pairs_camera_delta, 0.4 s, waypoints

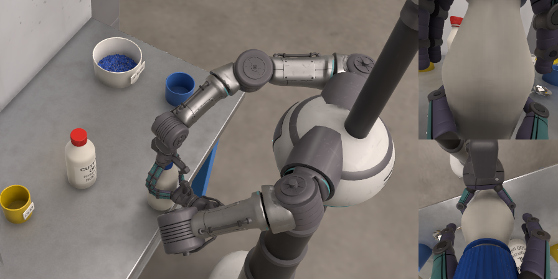R -108 78 1417, -14 57 81, -63 59 -52, 83, tips 0 -49 96, 8 49 96, -8 49 96. L -121 92 1455, -76 -55 35, 64 -57 51, 55, tips 0 32 95, 8 -34 96, -8 -34 97. Camera 1335, 13 -58 -81

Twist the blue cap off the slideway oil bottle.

R: position x=+3 y=-24 z=-31 rotation rx=-0.4 ry=+0.1 rz=-0.4 thumb thumb_x=+0 thumb_y=+1 thumb_z=+0 index index_x=+0 index_y=+0 index_z=+0 middle middle_x=+0 middle_y=+1 middle_z=+0 | L: position x=-1 y=+3 z=+2 rotation rx=-0.3 ry=+0.5 rz=+0.1 grip=-15 thumb thumb_x=+0 thumb_y=-40 thumb_z=-16 index index_x=+0 index_y=+38 index_z=-11 middle middle_x=+0 middle_y=+39 middle_z=-11
